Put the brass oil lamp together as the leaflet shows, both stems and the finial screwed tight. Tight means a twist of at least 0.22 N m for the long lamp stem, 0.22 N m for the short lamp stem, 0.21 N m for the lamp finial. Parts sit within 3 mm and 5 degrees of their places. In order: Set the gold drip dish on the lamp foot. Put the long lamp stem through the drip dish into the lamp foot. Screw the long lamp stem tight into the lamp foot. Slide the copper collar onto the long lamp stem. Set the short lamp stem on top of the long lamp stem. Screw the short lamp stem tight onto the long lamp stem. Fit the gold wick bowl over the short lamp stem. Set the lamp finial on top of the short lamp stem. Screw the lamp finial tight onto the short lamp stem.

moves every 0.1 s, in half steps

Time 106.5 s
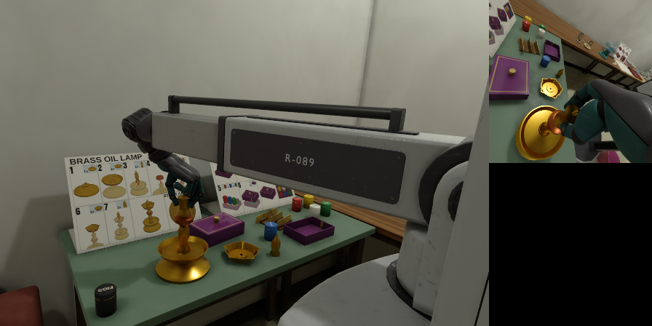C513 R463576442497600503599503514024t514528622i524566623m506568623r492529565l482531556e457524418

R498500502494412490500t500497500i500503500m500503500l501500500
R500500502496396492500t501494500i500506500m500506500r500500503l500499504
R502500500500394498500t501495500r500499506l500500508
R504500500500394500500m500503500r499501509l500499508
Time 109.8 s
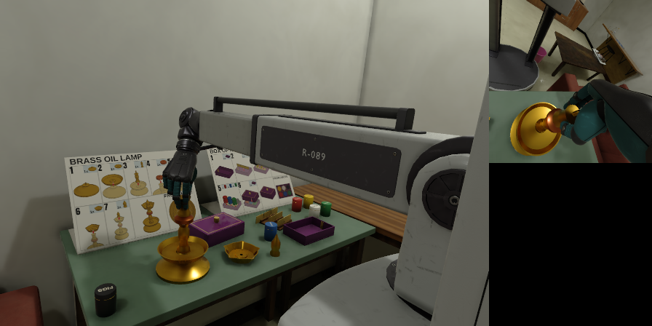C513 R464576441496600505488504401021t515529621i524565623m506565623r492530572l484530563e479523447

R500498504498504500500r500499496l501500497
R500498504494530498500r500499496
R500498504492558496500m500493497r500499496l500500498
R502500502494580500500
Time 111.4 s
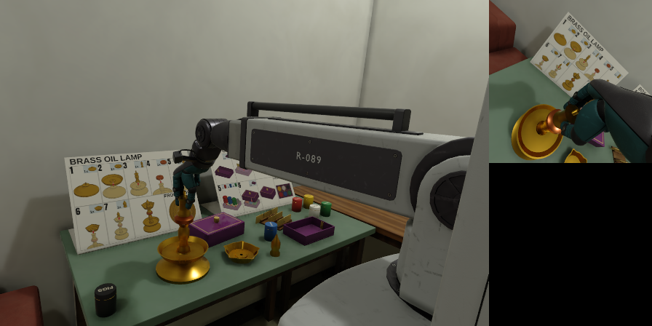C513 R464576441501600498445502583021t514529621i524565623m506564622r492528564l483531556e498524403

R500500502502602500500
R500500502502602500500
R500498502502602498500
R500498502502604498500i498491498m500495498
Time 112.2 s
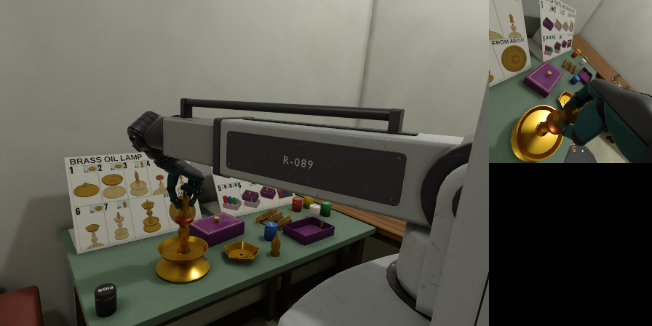C513 R464576442499600500579501561021t513528621i524565623m506564622r492528564l483531556e464525406

R500498502502600504500t503510497i499494499m500496499
R502498502504584506500t501503500i500498500m500498500
R502498502504562506500t500499500i500501500m500500499r500500501
R500498502502524502500m500500499r500500501
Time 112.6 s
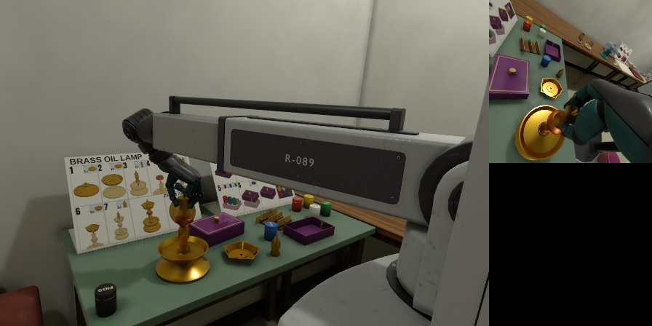C513 R464576442496600505600504505024t513527622i525566623m506565623r492528565l483531556e457524418

R500500502498486496500t501500500i500501500m500501500r500500499
R500500502494444492500t501499500i500502500r500500499
R498500504494412492500t500497500i500505500m500503500
R500500502496398494500t501495500i499507499m500506500r500500503l500500503
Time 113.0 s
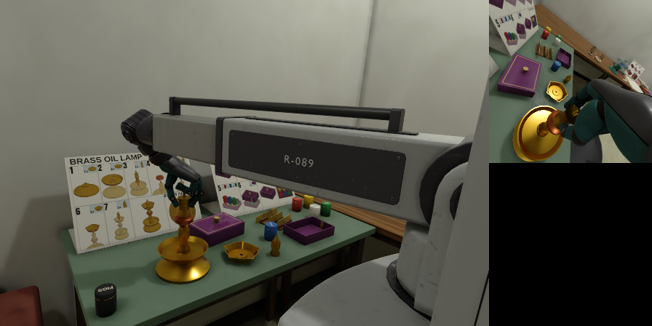C513 R464576442499600500592501539027t513526622i524569624m506567623r492528565l483531556e459524412

R502500500500394498500t501496500i499505499l500500508
R502500500500394500500t501498500i500502499r499502509l500500507
R502500500500394500500t501500500l499501509
R502500502502392502500r499501505
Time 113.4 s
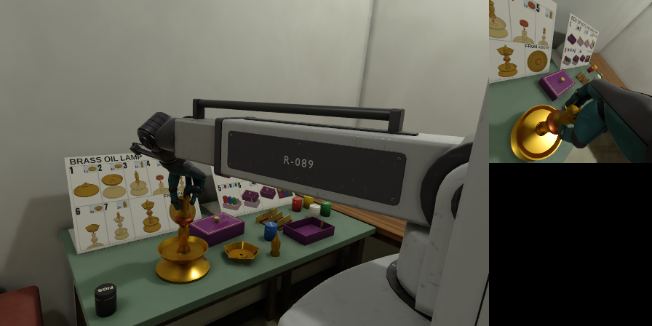C513 R463576442501600498539501592036t514522622i524573623m506572623r492530573l483531564e475524400

R502500502502392502500r500501503l500501505
R502500500500394502500r500501503
R502500500500394502500l500501502
R502498502500394504500l500501502
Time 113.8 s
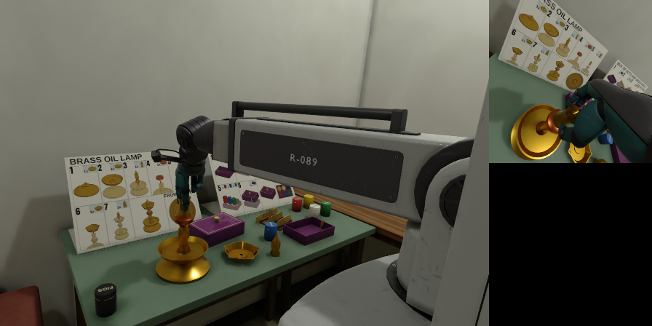C513 R463576441502600498462502592036t515522622i524573622m506573623r491531577l482532569e494524400

R502498504500394504500l500501502
R502500504500394502500
R502500502498394502500
R500500502498394502500
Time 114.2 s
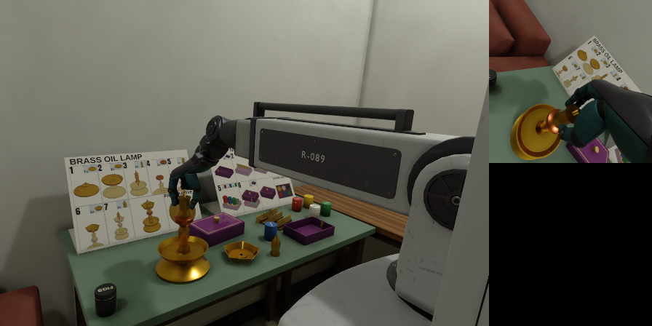C513 R464576441502600500408502539036t515522622i524573622m506573623r491531578l482532570e504524414

R500498504498394504500
R502498502502392504500
R502498502506392506500
R502500502504394504500
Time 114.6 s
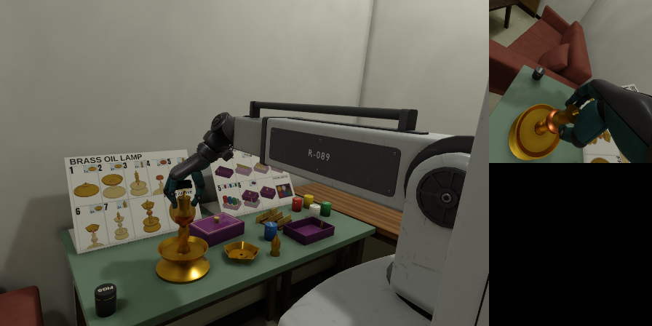C513 R464576441499600504407500463036t515522622i524573622m506573623r491531578l482532570e501524432

R500500502500394498500
R500500502498394494500
R500498504498398494500t500501500m501499500
R500498502502414496500t500505500i499497500m501495500
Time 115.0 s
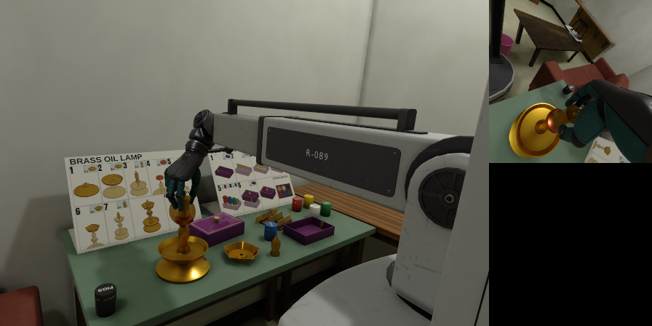C513 R464576442498600503459502409035t515522622i524573622m506572623r491531578l482532570e486524446

R500498500506436500500t500508500i499493500m500492500
R500498500504464500500t500510500i500490500m500490500
R502500502500486500500t500509500i500491500m500495500
R502500502t500500499i500499501m500499500
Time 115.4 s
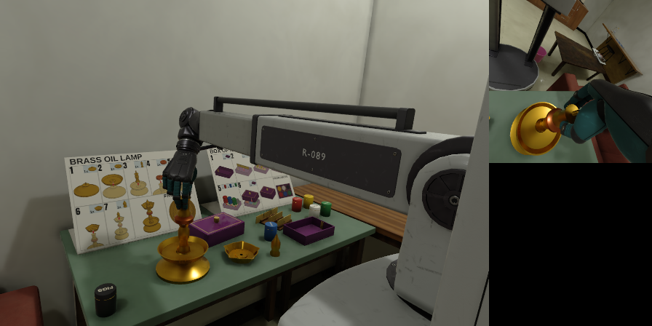C513 R464576441496600505489504401022t515529622i524566623m507566624r491531578l482532570e479523447

Rt500505498i499502500m500497498r500500498l501500499
Rt501510496i499499499m499494497r500499496l501499496
Rt502514495i499495498m499493497l502499496
Rr500499496l502499496
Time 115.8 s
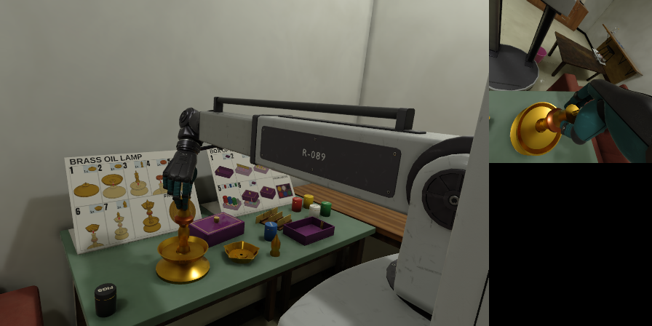C513 R464576442496600505489504401021t515530621i523567623m506565623r491531575l483531567e479523447

Rt501514496i499494499m500491498r500499496l501500496
Rm500491497r500499496l501499496
Rr500499496l501499496
R500500502500506500500r500499496l501500496
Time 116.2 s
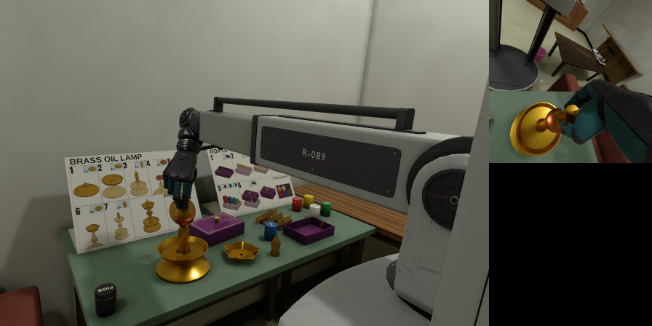C513 R464576441496600505489504401020t515530622i523566623m506565623r492529571l484530562e479523447

R500500502496530496500
R500500502492558496500r500499496l500500498
R500500502494580502500
R502500500500594506500r500500496l500500498
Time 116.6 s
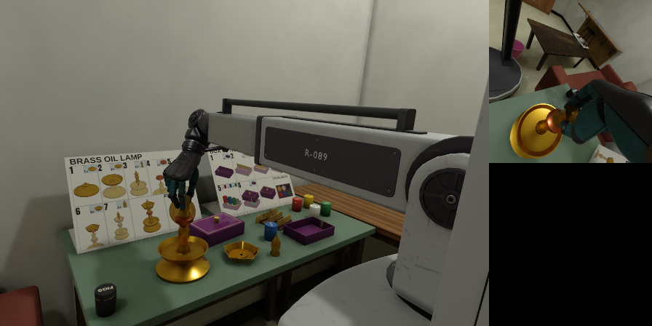C513 R464576442499600502453501412020t515530622i523566623m506565623r492528568l484530558e487524446

R502500500500600506500
R500500502498602506500
R500500502494602502500r500500497
R498500502492602498500
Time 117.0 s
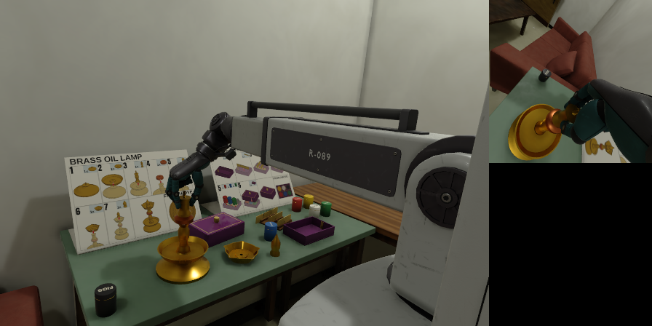C513 R464576441499600502405500468020t515530622i523566623m506565623r492529565l483531556e502525432

R498500502494600498500
R500502502498602500500
R500502502500602500500
R500502502502602500500
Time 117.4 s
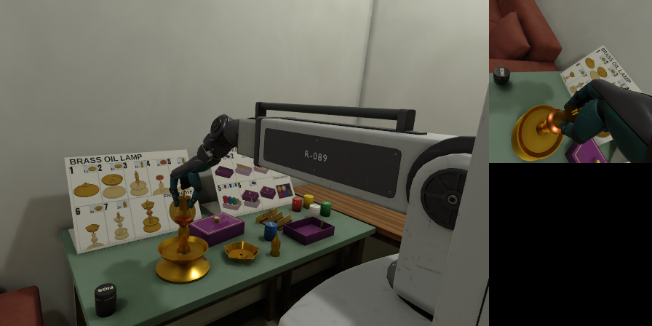C513 R464576441501600498409502541020t515530622i523566623m506564623r492528565l483531556e504524414

R498502502502602500500
R498502502502600500500
R500500502502600498500
R500500504502602498500
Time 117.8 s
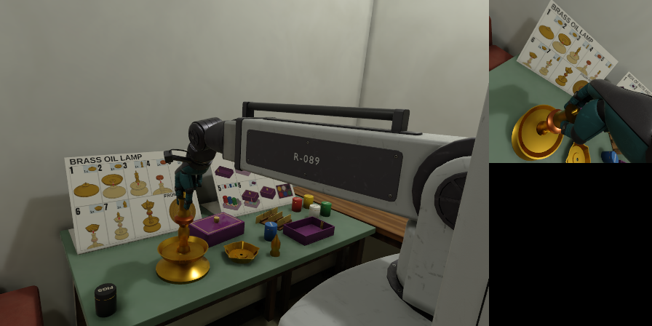C513 R464576441500600498461502592020t515530622i523566623m506564623r492528565l483531556e495524400

R500502504502602498500
R500500504502602498500
R500500504502602498500
R500500504500604496500
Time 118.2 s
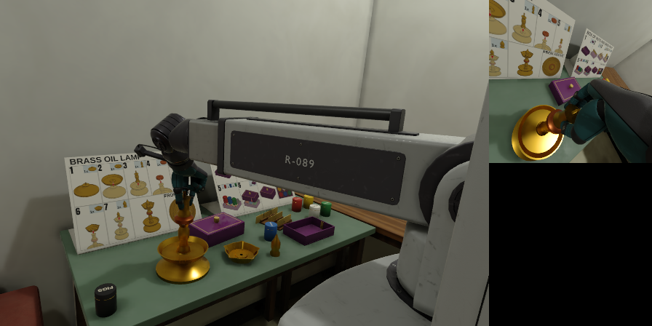C513 R464576441499600499534501594020t514530622i523566623m506564623r492528565l483531556e478524399

R500500504500604496500
R500500504500602498500
R502500504500602500500
R502500504502600502500t502511497i500496499m500494498
